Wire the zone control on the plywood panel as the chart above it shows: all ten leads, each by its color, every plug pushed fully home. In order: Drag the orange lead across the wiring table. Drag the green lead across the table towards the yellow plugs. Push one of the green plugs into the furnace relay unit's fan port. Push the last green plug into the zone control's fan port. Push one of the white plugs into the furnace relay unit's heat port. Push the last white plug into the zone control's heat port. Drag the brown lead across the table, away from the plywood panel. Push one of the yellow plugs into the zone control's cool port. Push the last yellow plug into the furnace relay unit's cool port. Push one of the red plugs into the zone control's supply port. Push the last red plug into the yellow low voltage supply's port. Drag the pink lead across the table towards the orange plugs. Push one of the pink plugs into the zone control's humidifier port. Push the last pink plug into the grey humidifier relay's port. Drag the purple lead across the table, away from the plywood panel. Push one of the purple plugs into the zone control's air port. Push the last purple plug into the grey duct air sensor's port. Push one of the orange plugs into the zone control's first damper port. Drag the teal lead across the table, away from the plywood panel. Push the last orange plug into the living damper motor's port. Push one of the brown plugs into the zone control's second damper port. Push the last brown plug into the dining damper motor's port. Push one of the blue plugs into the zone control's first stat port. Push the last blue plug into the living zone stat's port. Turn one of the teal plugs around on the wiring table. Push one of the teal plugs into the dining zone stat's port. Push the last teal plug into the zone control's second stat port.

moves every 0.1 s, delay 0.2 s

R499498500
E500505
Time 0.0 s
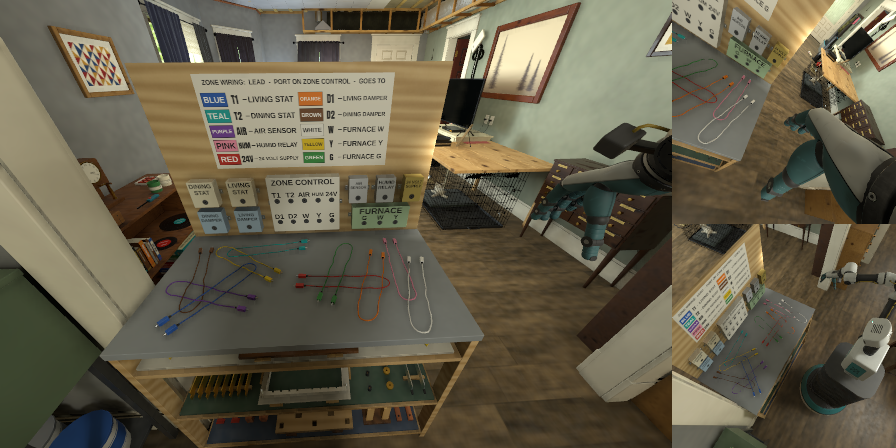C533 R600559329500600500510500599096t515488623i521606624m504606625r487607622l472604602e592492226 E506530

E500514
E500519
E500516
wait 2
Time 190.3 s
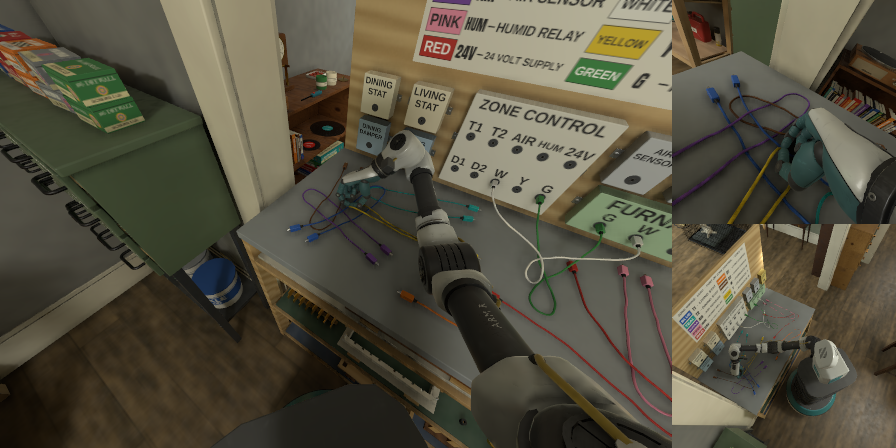C548 R517618371486595470409500541000t518538606i519553606m507544566r490542558l478542552e559595305 E483539

R500493499t500494500m499499505r500500502l500500502
R500486500r500500502
R501479501t500499499m500500503r500500502l500500502
R501469503r500500502
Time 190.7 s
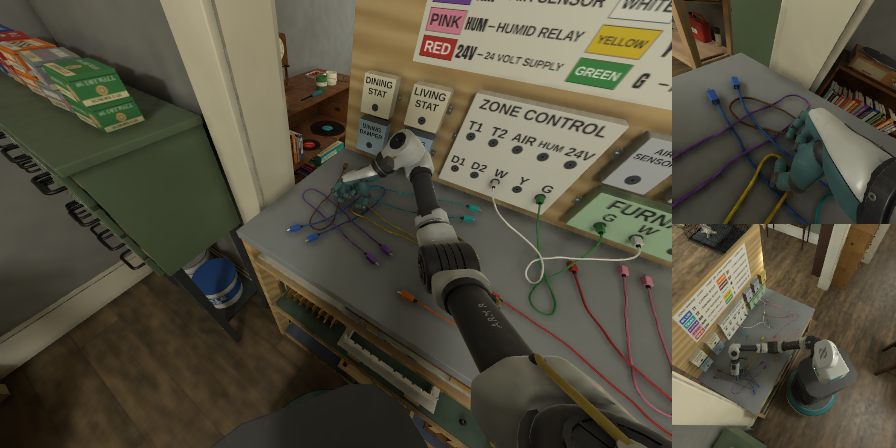C548 R516617371486595470409500541020t517523607i517572607m506544573r490540563l478540557e559595305 E483539

R502460504i500499500
R501465504r500500501l501500501
R501481501l501499501
R500495499
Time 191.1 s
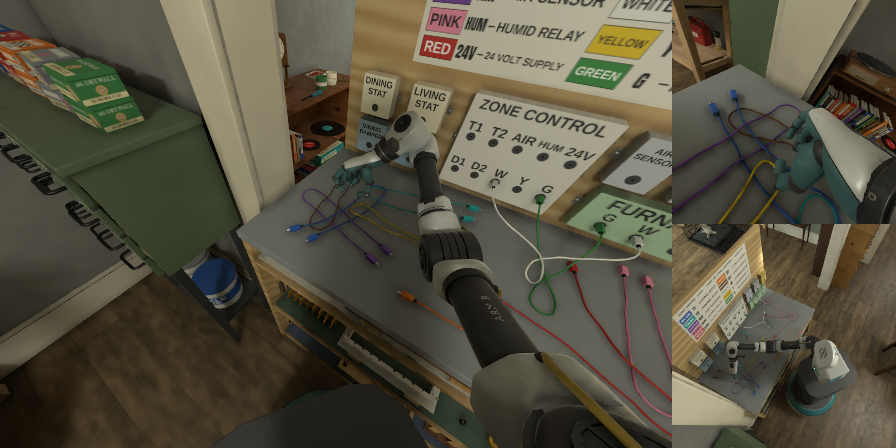C548 R517606373486595470409499541021t517522606i517572607m506544574r490540566l478540559e559590308 E483539

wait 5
R499498499
hold
hold
hold
Ri500501501
Rt501497506i499505508
Rt502487515i498517516
Rt502475517i499527515
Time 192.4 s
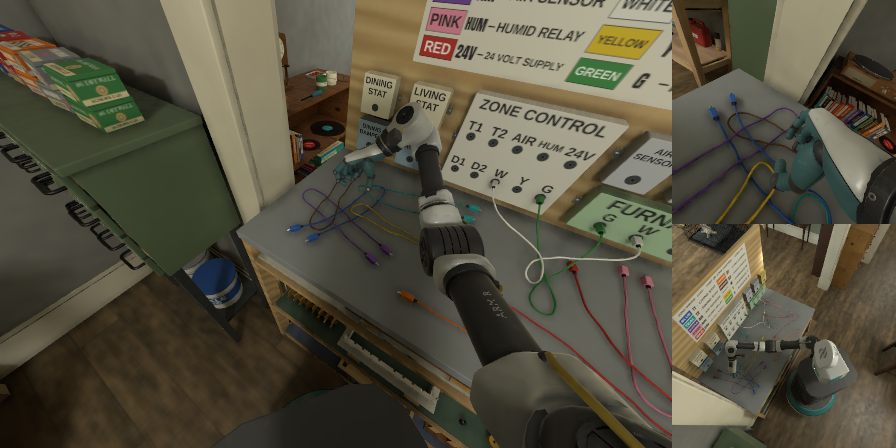C548 R517603373486595470409500541020t517522606i517572607m506544574r490540566l479539560e558587310 E483539

Rt499472510i500525507
R500498499t498480502
Rt497491499i500505499
Rt498496499
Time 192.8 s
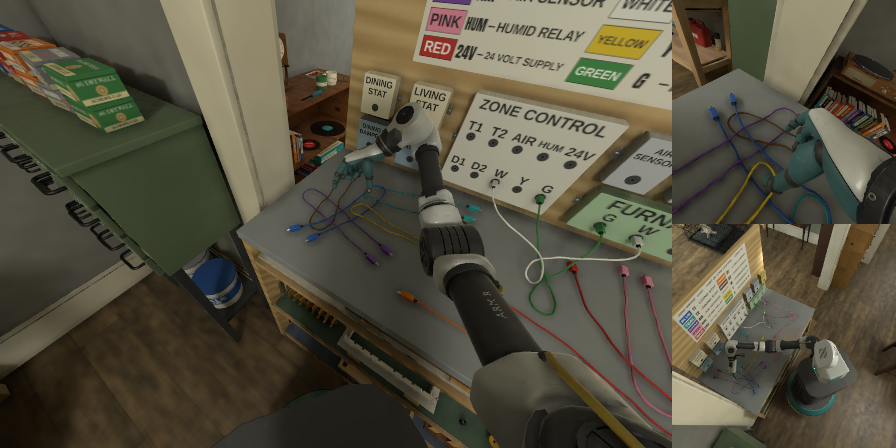C548 R517603373486595470409500540060t518498625i515601625m506544574r490540566l479539560e558587309 E483539

hold
R501497499501501501500t499509501i500492501
R504495502504502501500t500511501i500483501
R509492505508503502500t500515501i500484501
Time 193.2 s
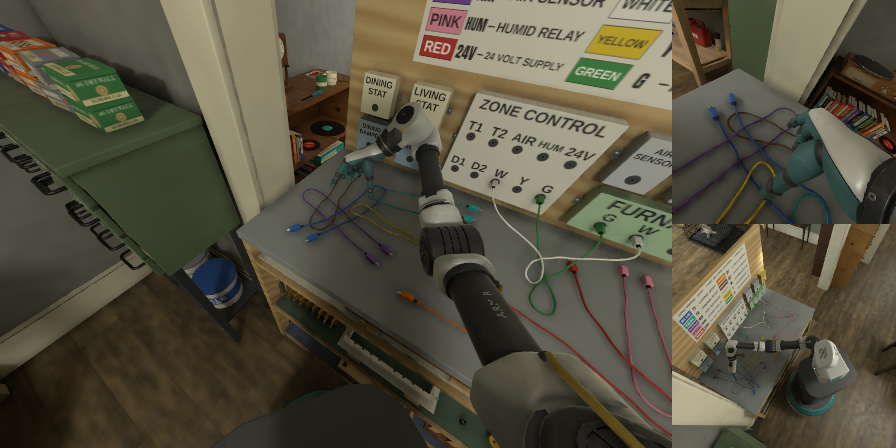C548 R517603373486595470409500540071t515488623i515605624m506544574r490540566l479539560e558587310 E483539

R515488509512504503500t500512500i500487500
R519485511515504504500t500512500i500487500
R521482512518505505500t500513500i500488500
R521481512518505505500t500512500i500488500
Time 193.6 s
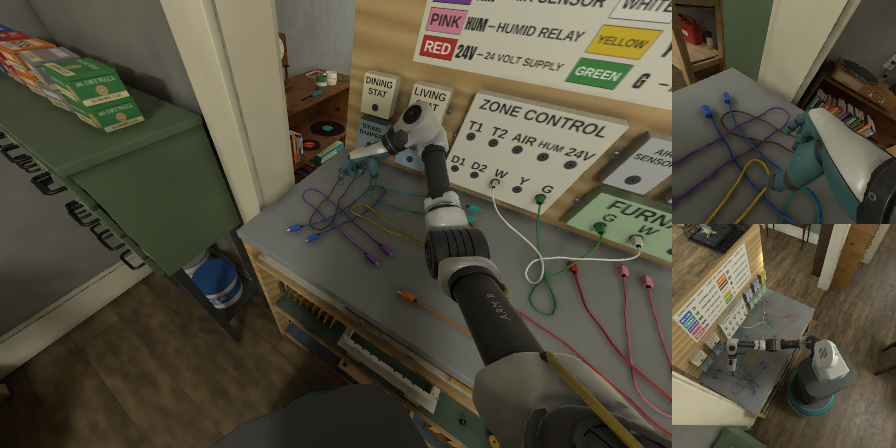C548 R521601376483596479410494543046t515504625i515586625m506544574r490540566l479539560e562588308 E483539

R522479512519506505500t500510500i500495500
R522479511519506504500t500509500i500495500
R522479510519506504500t500502499i500494499
R522479509518505504500t500499500i500499500
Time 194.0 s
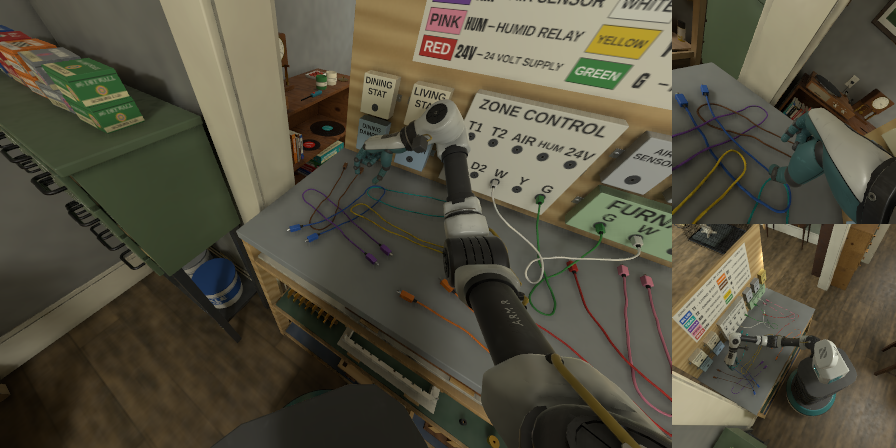C548 R529595382476597504414478546024t515519625i515572625m506544574r490540566l479539560e571590305 E483539

R519480507516505503500t500506499i500494499
R515483505513504502500t500500501i500501500
R508488502t500505499i500495499
R503495500503501501500t500499500i500503501
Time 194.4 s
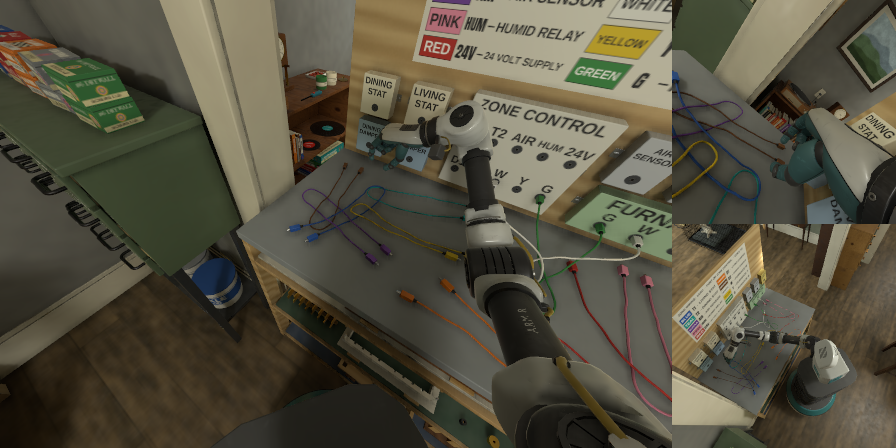C548 R537587387473592528419463545019t515522624i515568625m506544574r490540566l479539560e580591300 E483539

R499498499i500502501
hold
hold
hold
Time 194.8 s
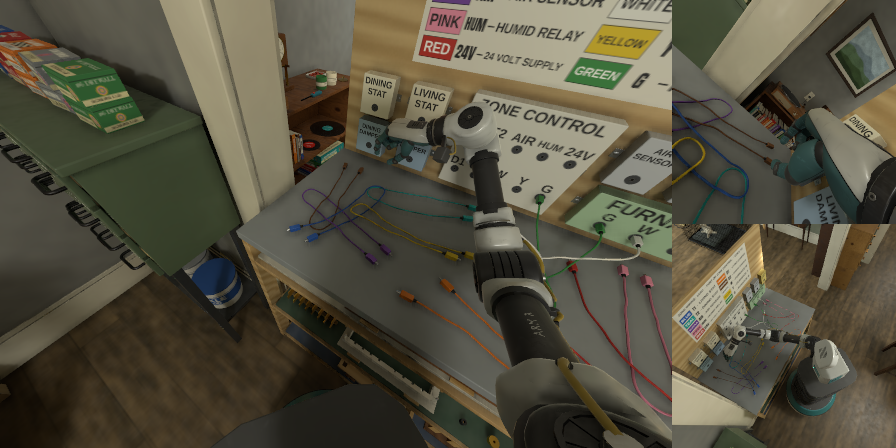C548 R539585388473590534420459544016t515525624i515569625m506544574r490540566l479539560e582591298 E483539

R499499499
Re499496499
Re498494497
Re499492496
Re498492495
Re498491495
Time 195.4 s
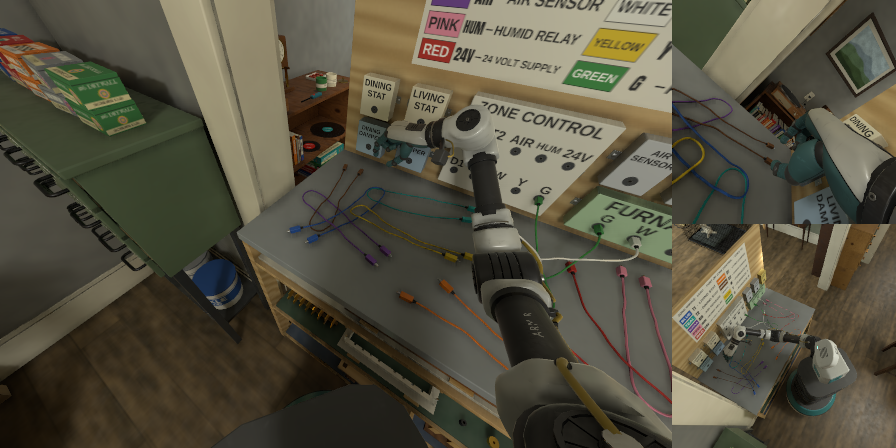C548 R539586389473590534420459544017t515524624i515569626m506544574r490540566l479539560e582592299 E483539

R499499499e498489494
Re497488494
Re497486493
Re497485493
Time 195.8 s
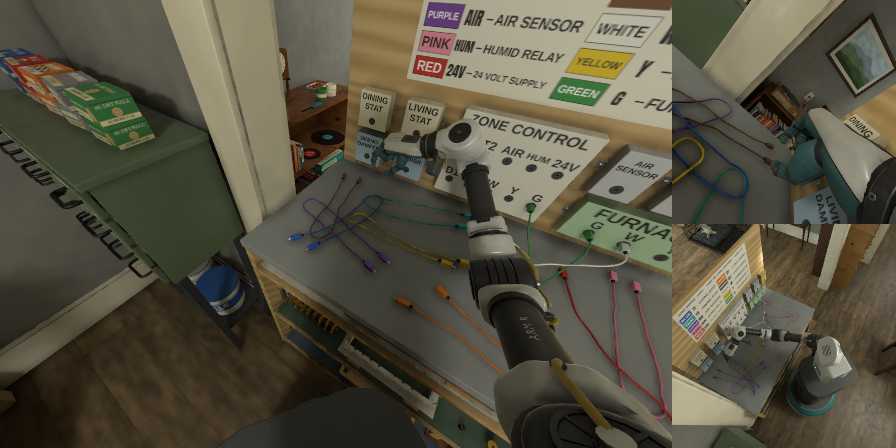C547 R538592392473590534420459544017t515524624i515569626m506544574r490540566l479539560e580595299 E483539

Re497484493
Re496483493
Re496482493
Re496481493
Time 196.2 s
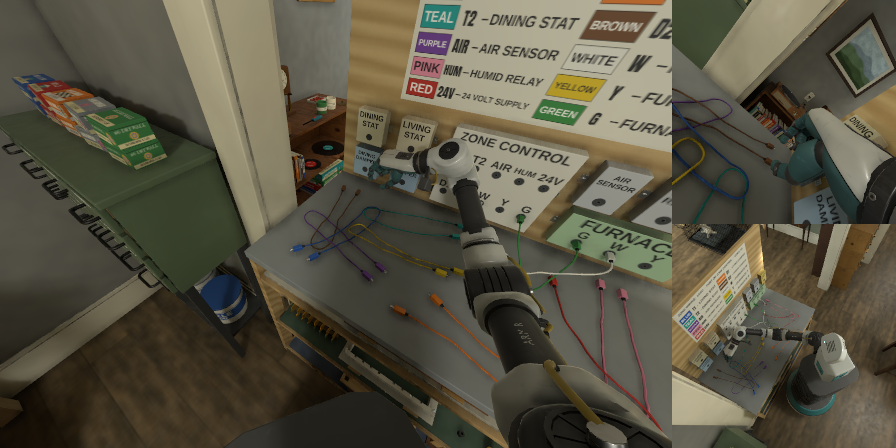C545 R536601395473590534420459544017t515524624i515569626m506544574r490540566l479539560e578598300 E483539

Re496481494
Re496481494
Re495481495
Re495481495
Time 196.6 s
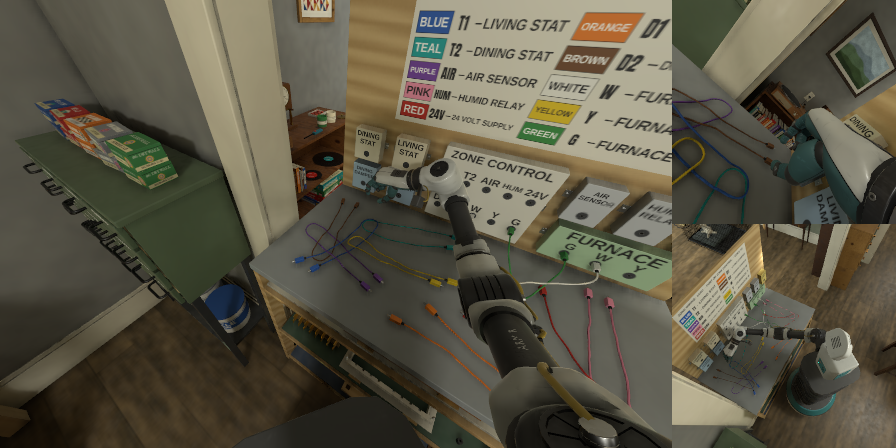C543 R535612399472590534420459544017t515524624i515569626m506544574r490540566l479539560e575602301 E483539

Re495480496
Re495480496
Re495479497
Re495479497
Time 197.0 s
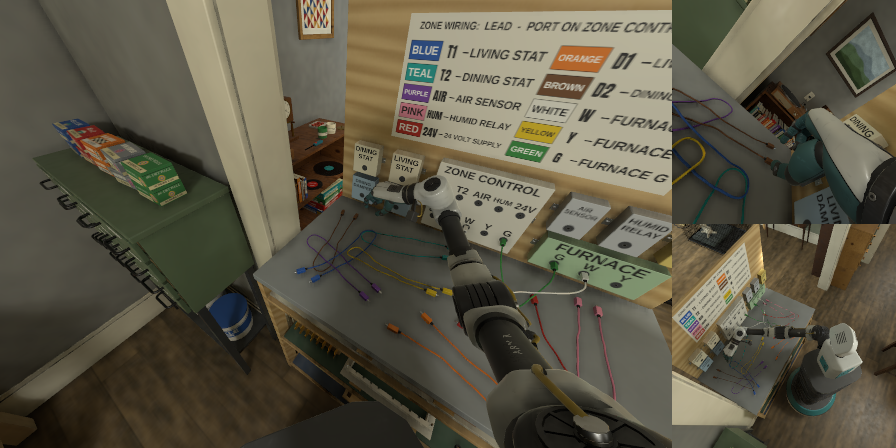C542 R534622402472590534420459544017t515524624i515569626m506544574r490540566l479539560e573604302 E483539

Re495478498
R499498498e494478498
Re494477499
Re494478500
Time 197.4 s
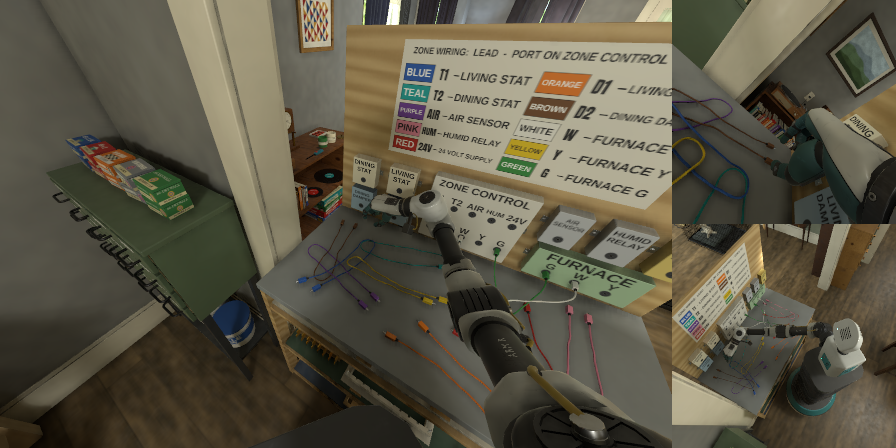C541 R534631404472590534420459544017t515524624i515569626m506544574r490540566l479539560e570606303 E483539

Re495481500
Re496485501
R500498499e497488501
R500497499e498490501
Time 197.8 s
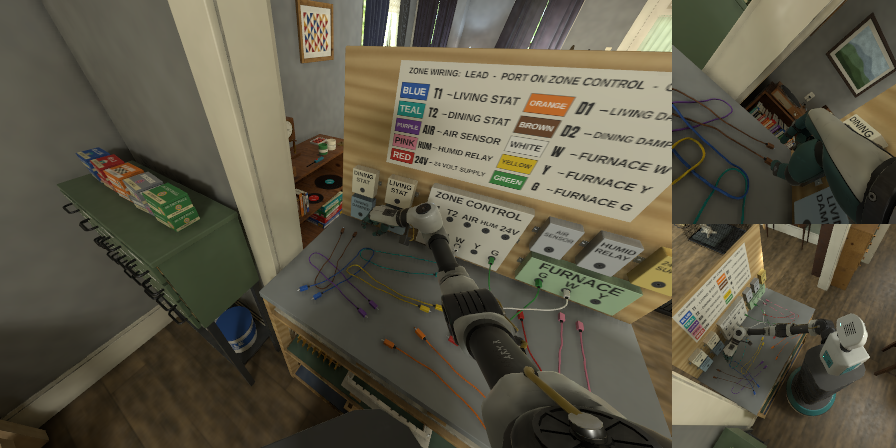C540 R533641406472590534420459544017t515524624i515569626m506544574r490540566l479539560e567608304 E483539

Re498492501
R499496498
hold
hold
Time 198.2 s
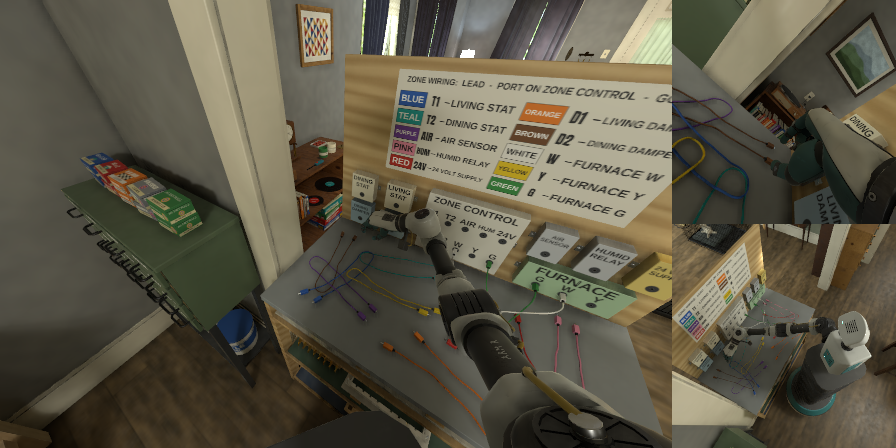C540 R533645406472590534420459544017t515524624i515569626m506544574r490540566l479539560e566608304 E483539

hold
hold
E498500
E483500
E455500
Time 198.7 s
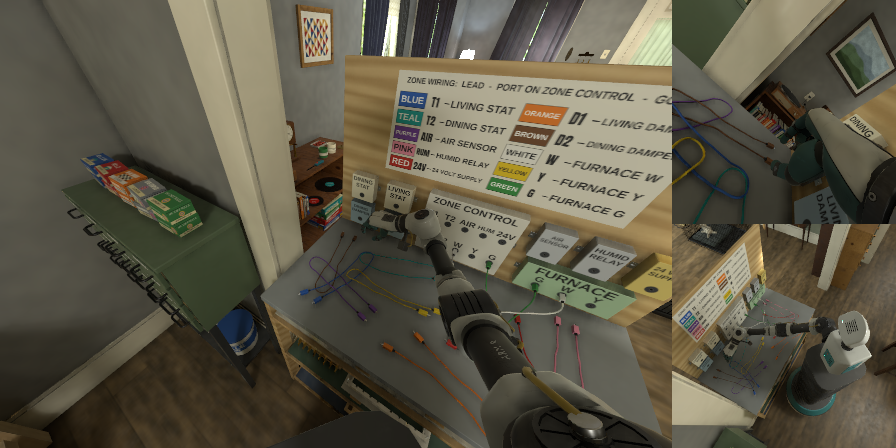C540 R533645406473590534420459544017t515524624i515569626m506544574r490540566l479539560e566608304 E483539

E421500
E393500
E381500
E389500
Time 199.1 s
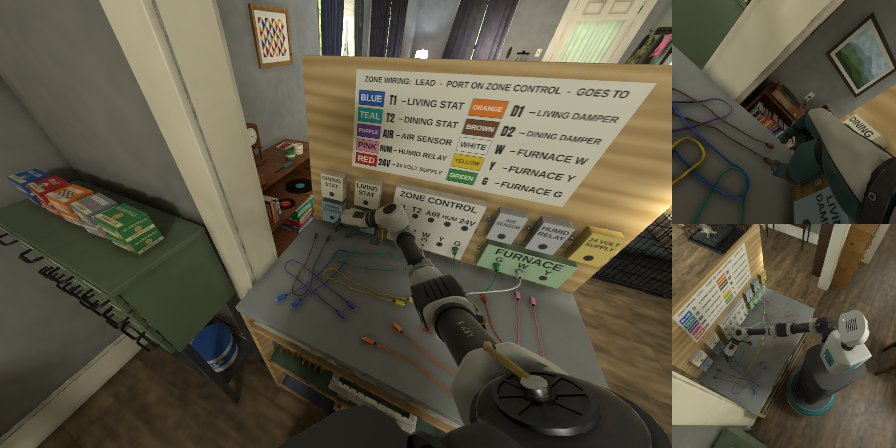C540 R498645409466590528413459527017t515524624i515569626m506544574r490540566l479539560e550608315 E472539

E417500
hold
hold
hold
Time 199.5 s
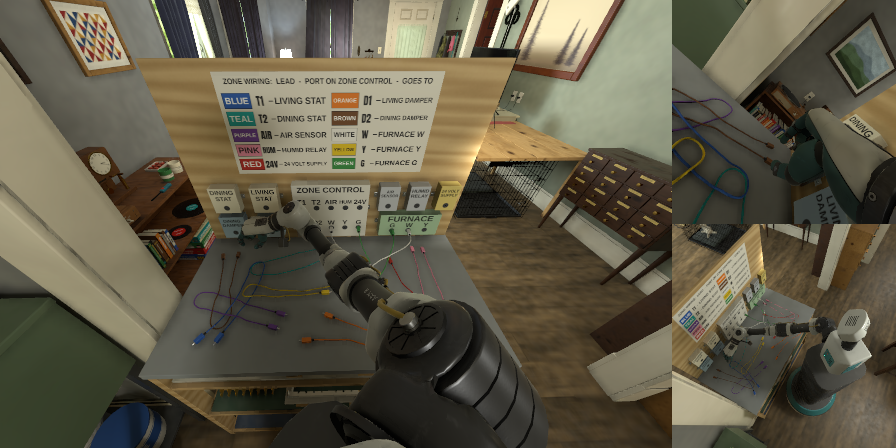C540 R421645390458590511410459488017t515524624i515569626m506544574r490540566l479539560e507608327 E447539

hold
hold
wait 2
R499499501503501505500
R499500505506503511500
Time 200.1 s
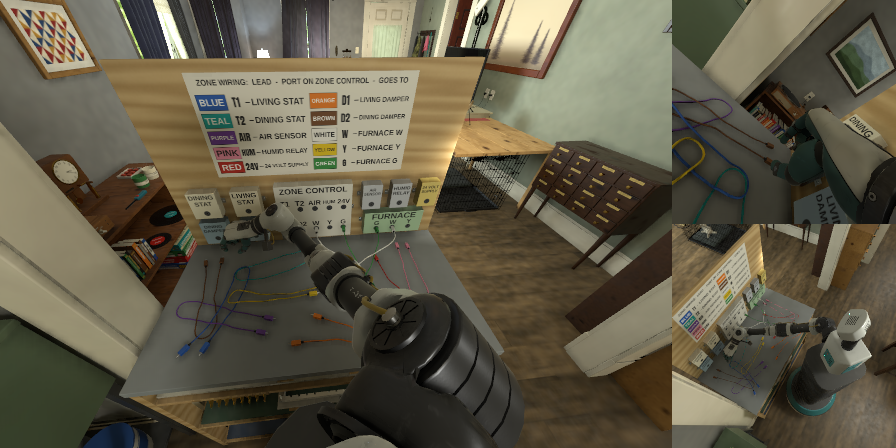C540 R413645386457590509410459484017t515524624i515569626m506544574r490540566l479539560e503608327 E444539

R500503508509505516500
R502503511510507517500
R503504511511509516500
R504503511511510515500
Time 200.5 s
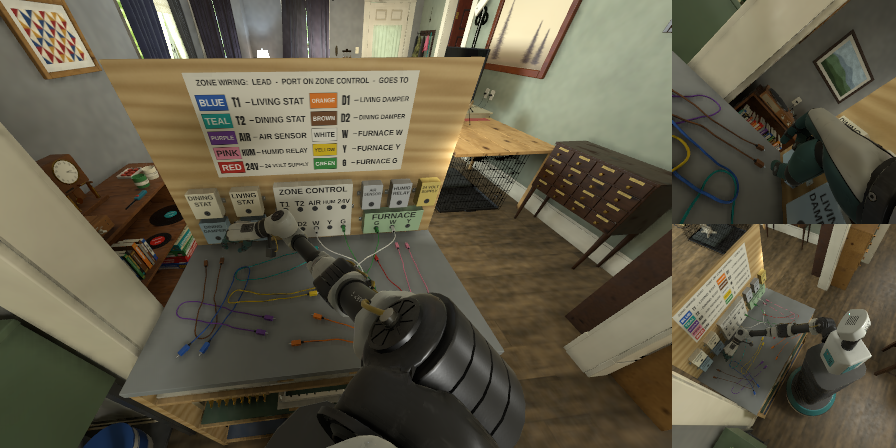C540 R413645389445582518416448484017t515524624i515569626m506544574r490540566l479539560e504611325 E444539

R503502509511511515500
R503501508510512514500
R503500507510514513500
R502499506510515512500
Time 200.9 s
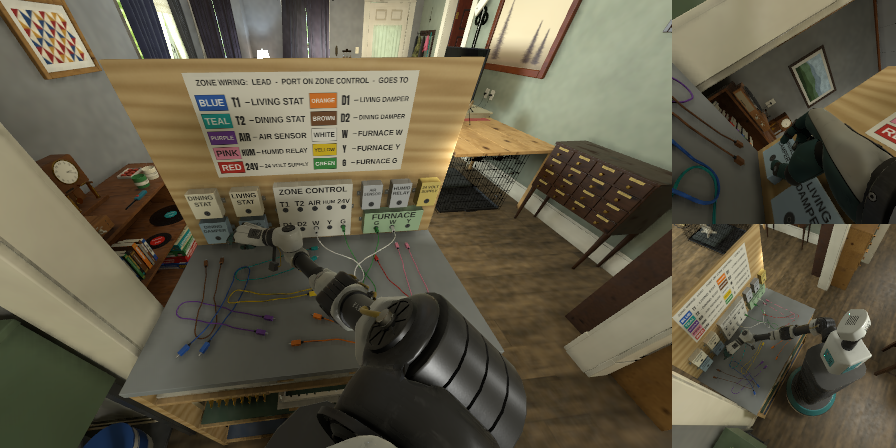C540 R413646394434565537427434486017t515524624i515569626m506544574r490540566l479539560e505617320 E444539

R502498504510516512500
R501497503509516511500
R501497501508516510500
R501496500507515509500
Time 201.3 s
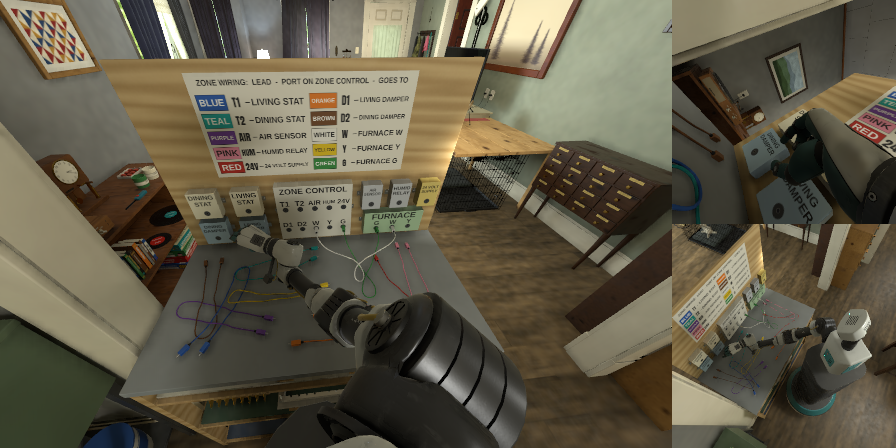C540 R414646398434549556436424490017t515524624i515569626m506544574r490540566l479539560e505623313 E444539

R501497499506515508500
R500496499506515507500
R500496498505515506500
R500496498504515506500
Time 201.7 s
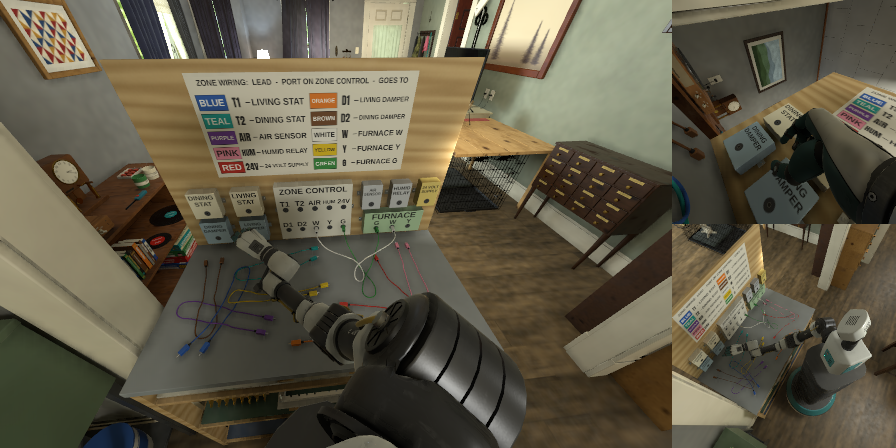C540 R415645399441537572444418496017t515524624i515569626m506544574r490540566l479539560e502627306 E444539

R502497498504515505500
R503497498503516505500
R506498498502517504500
R508499497501518503500
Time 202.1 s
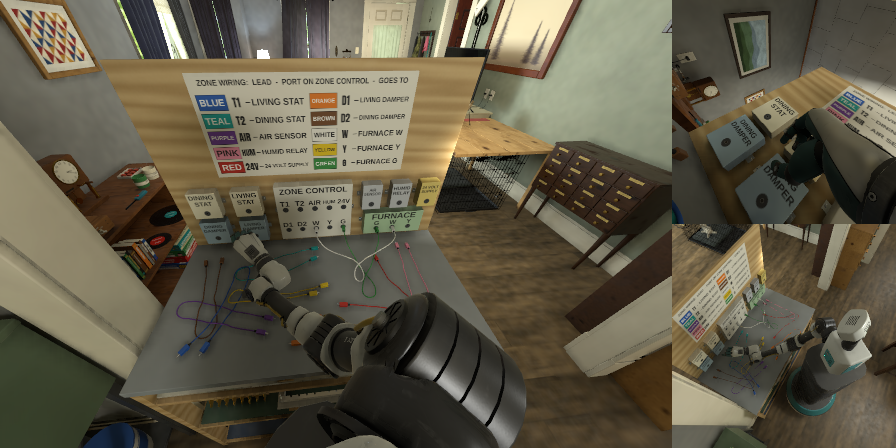C540 R416644400454528584450414501017t515524624i515569626m506544574r490540566l479539560e499629300 E444539

R510501496499519502500
R511502495498520501500
R512504493496521500500
R514505492494521498500
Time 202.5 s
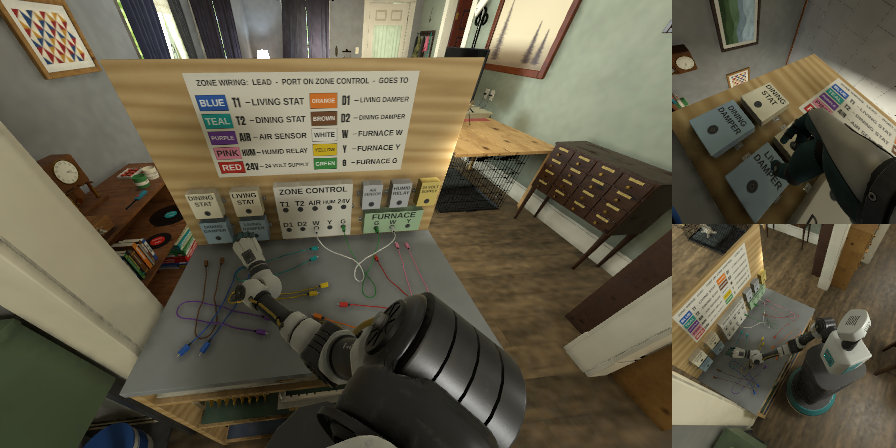C540 R420645399474526593455411512017t515524624i515569626m506544574r490540566l479539560e498630297 E444539

R516506490492520497500
R517506490491519496500
R518504490489518495500
R518502491488517495500
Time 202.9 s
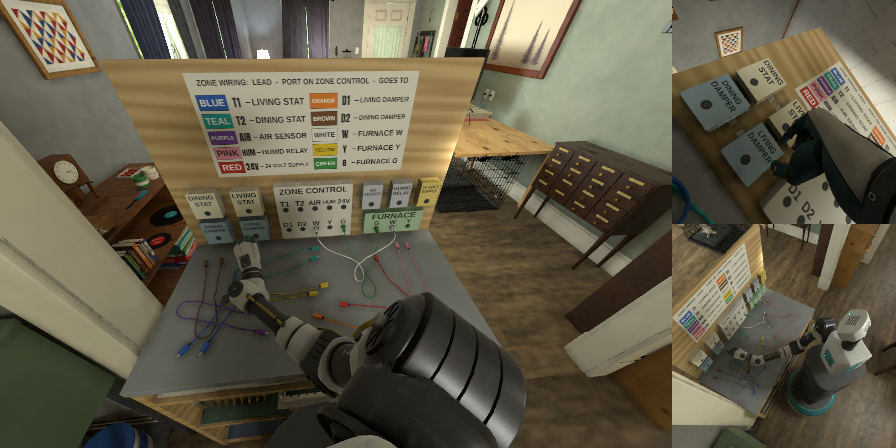C540 R426648397499534594459414531017t515524624i515569626m506544574r490540566l479539560e498632293 E444539

R518500491487516494500
R518499491486514493500
R518497491485513493500
R519497491484512493500
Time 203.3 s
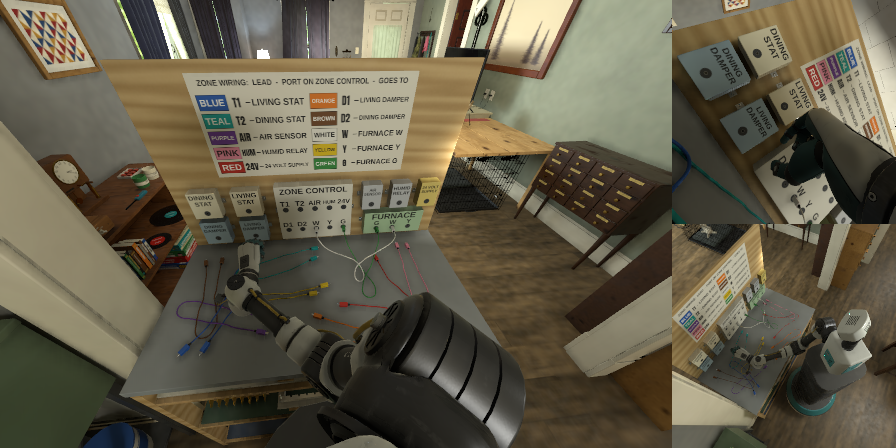C540 R434650393522548585463423553017t515524624i515569626m506544574r490540566l479539560e499633292 E444539

R520496492483511493500
R521496492483510492500
R522497492482508492500
R523498491482508492500
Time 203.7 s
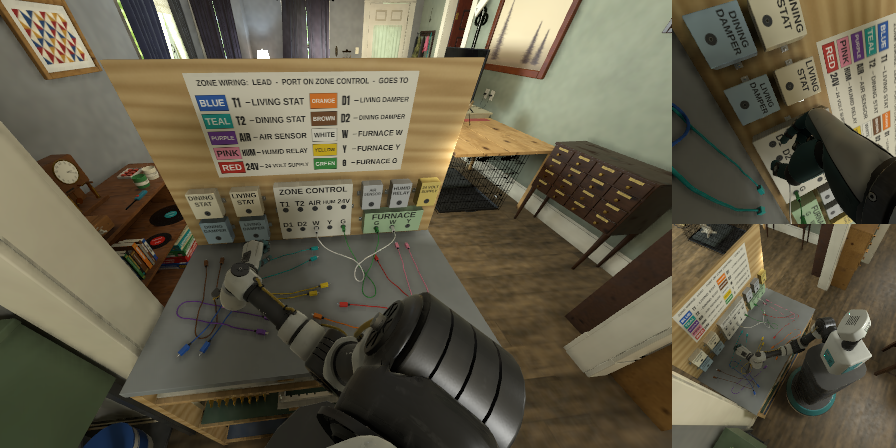C540 R442650390539562569466440573017t515524624i515569626m506544574r490540566l479539560e501632294 E444539

R525499491481507492500
R525501491481506491500
R527502492481505491500
R528504493481505491500
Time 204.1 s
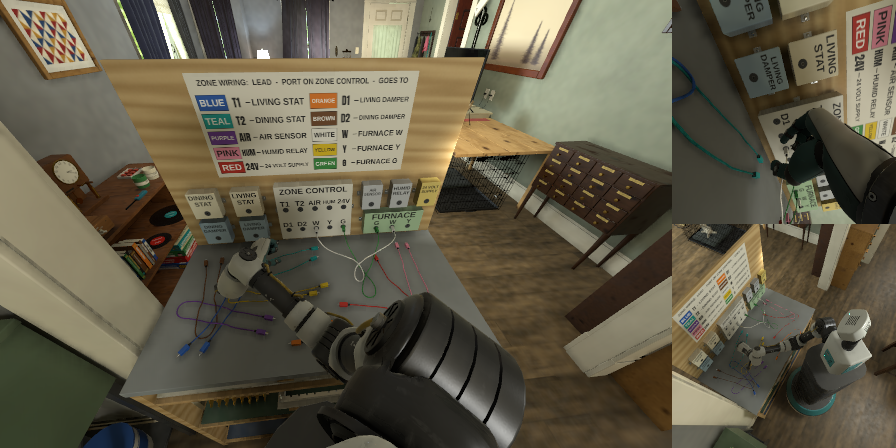C540 R451650386552571548469463588017t515524624i515569626m506544574r490540566l479539560e504631299 E444539

R530505493481505492500
R531509493482504492500
R529519496487503494500
R525529499492502496500
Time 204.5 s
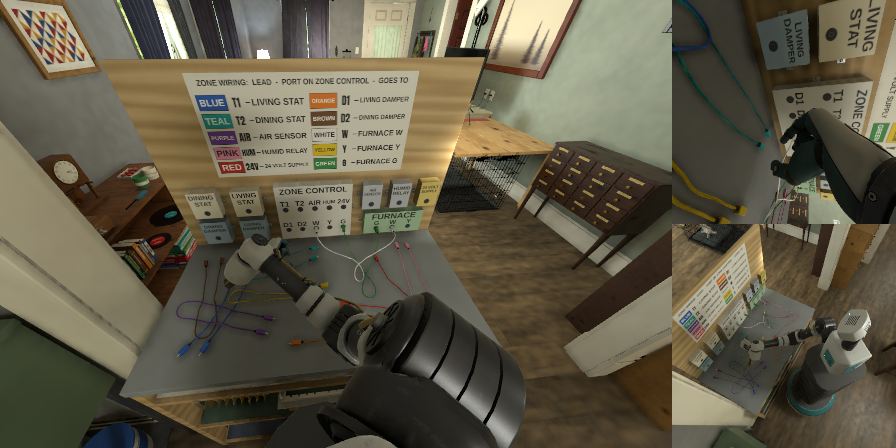C540 R462653383562574527472489595017t515524624i515569626m506544574r490540566l479539560e509629306 E444539

R520531501
R514525502
R507514501
R502505499
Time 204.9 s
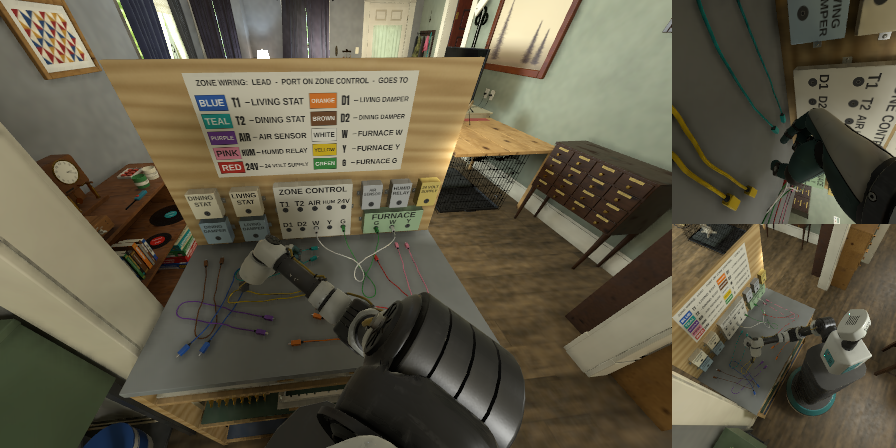C540 R471663382566573518474500596017t515524624i515569626m506544574r490540566l479539560e515628309 E444539

R500499499
hold
hold
hold
hold
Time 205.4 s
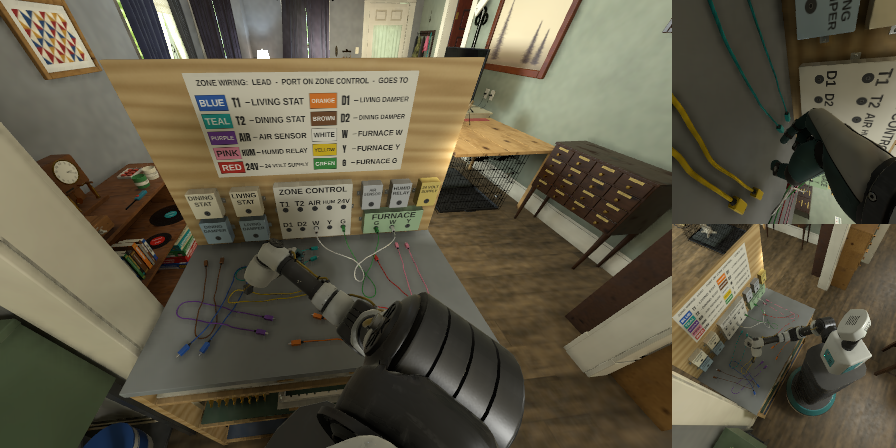C540 R473666383566573518474500596017t515524624i515569626m506544574r490540566l479539560e517628308 E444539

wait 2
R498486499
R497473498
R496458498502501502500
R498454495503503504500
R502461491506505509500
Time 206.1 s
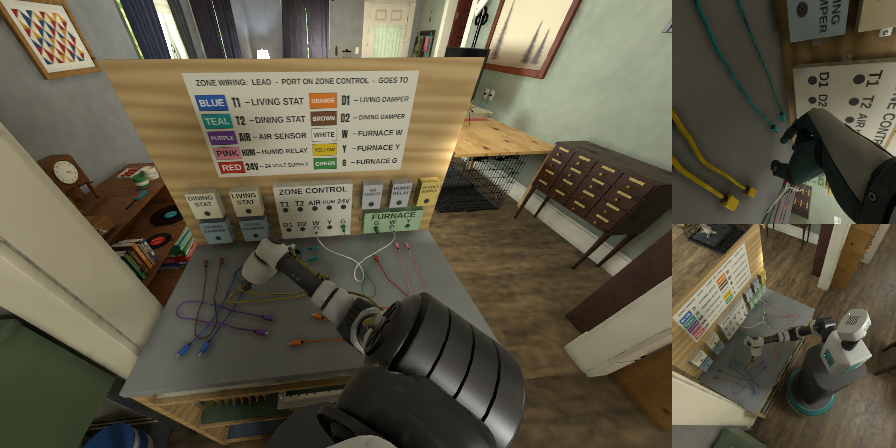C540 R472660382566573518474500596017t515524624i515569626m506544574r490540566l479539560e517627309 E444539

R506477483507505511500
R508496468504502508500
R507510457500498502500
R505520465495496494500
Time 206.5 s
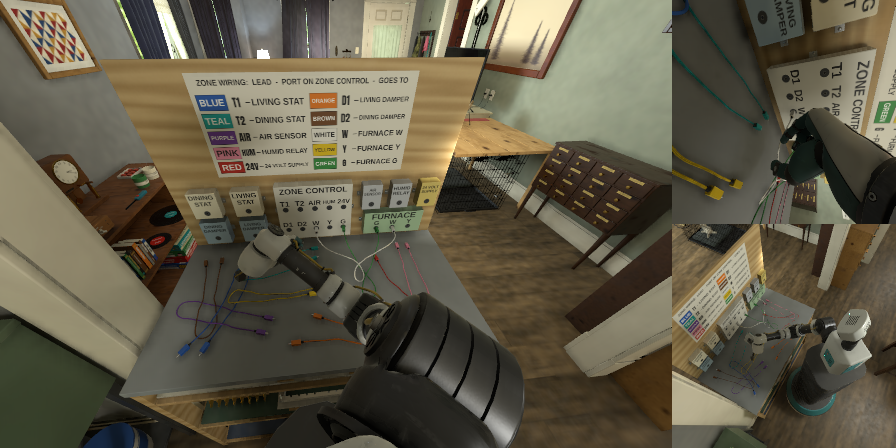C540 R472649378558579521479490597017t515524624i515569626m506544574r490540566l479539560e521626312 E444539

R505524484493496488500
R512527501494497489500
R520529507
R524527507
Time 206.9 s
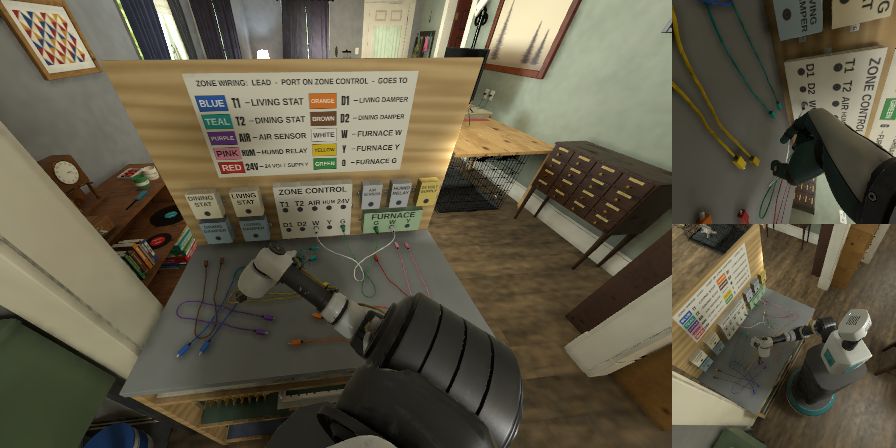C540 R475656369563575519474498597017t515524624i515569626m506544574r490540566l479539560e524631304 E444539

R520519504
R511510501500500500500
hold
hold
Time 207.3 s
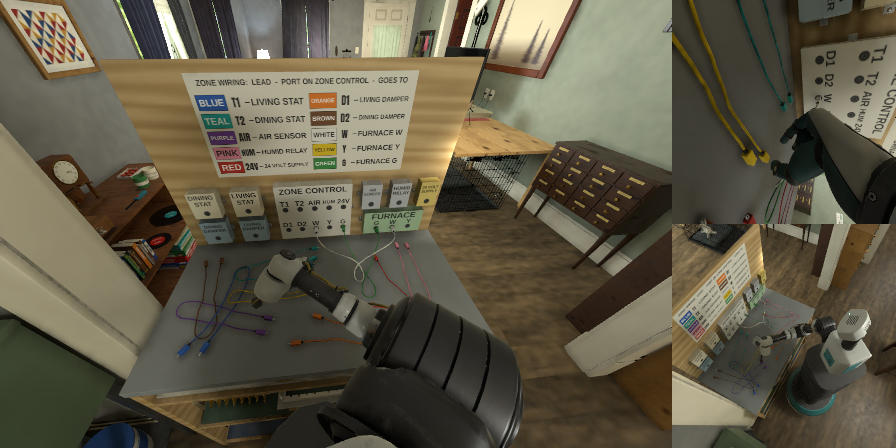C540 R483666371565574518473500596017t515524624i515569626m506544574r490540566l479539560e531630304 E444539

hold
hold
hold
R505503500
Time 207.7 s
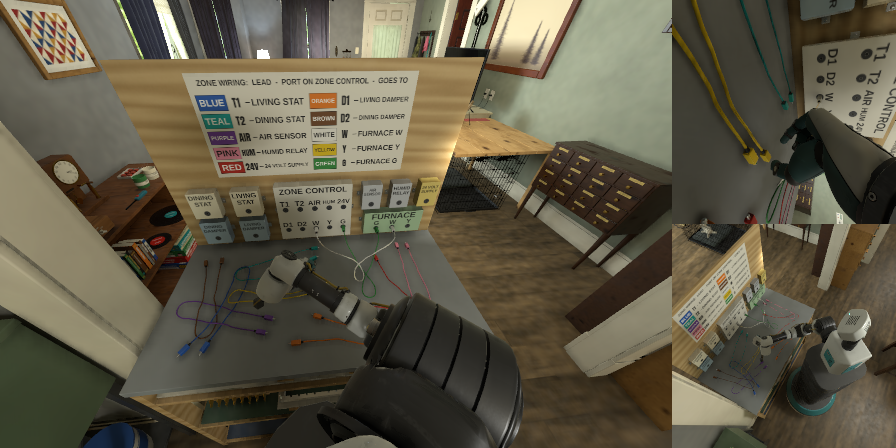C540 R483666371565573518473500596017t515524624i515569626m506544574r490540566l479539560e532630304 E444539

R510508501
R513511502
R513511503501499499500
R510512502
R508512501
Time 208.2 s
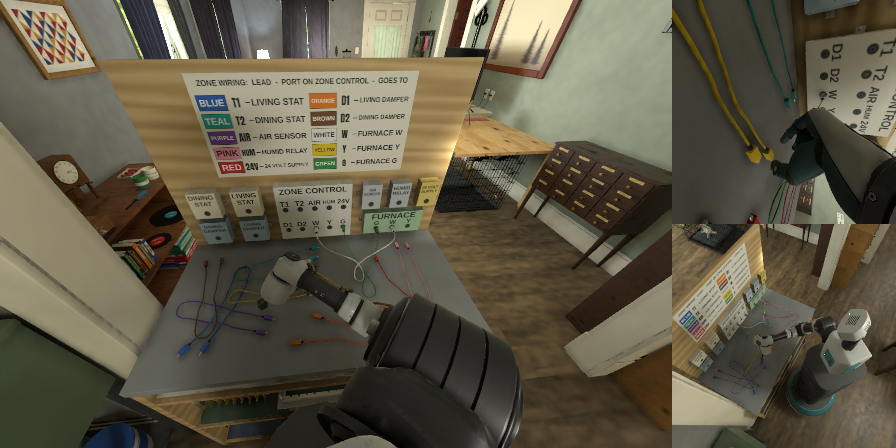C540 R486669371566573518473500596017t515524624i515569626m506544574r490540566l479539560e535630305 E444539

R505510500
R503507500
R501504499
R500502499
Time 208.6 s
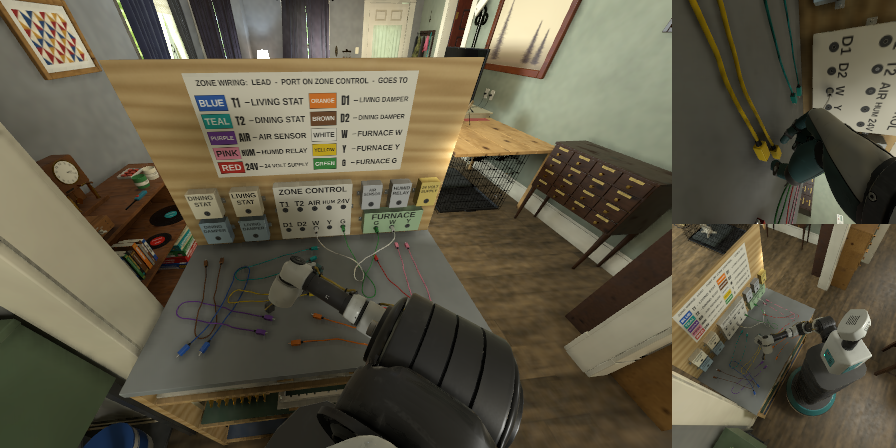C540 R490674372566573519473500596017t515524624i515569626m506544574r490540566l479539560e537629304 E444539

hold
hold
Rt501500501
hold
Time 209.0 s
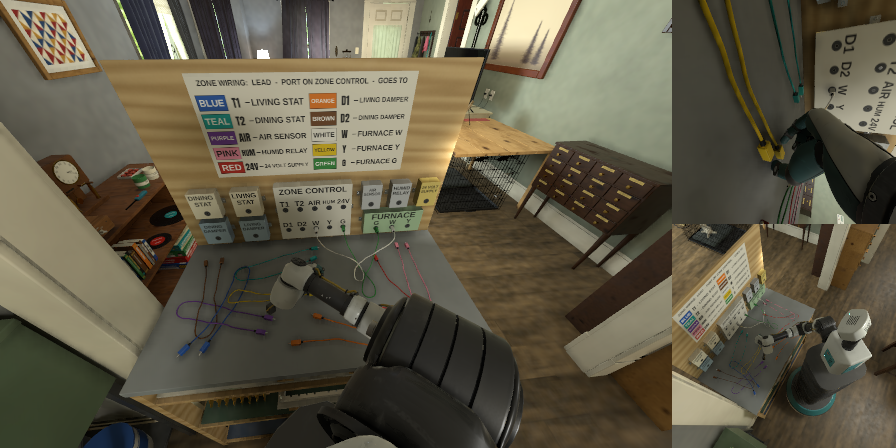C540 R490675373566573519472499596017t514524624i515569626m506544574r490540566l479539560e537630304 E444539

hold
hold
Rt502500500i500501500
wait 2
Rt501506500i500495500
hold
Rt501507500i500494500
R500500499t502506500i501493500
Rt501506500i501493500
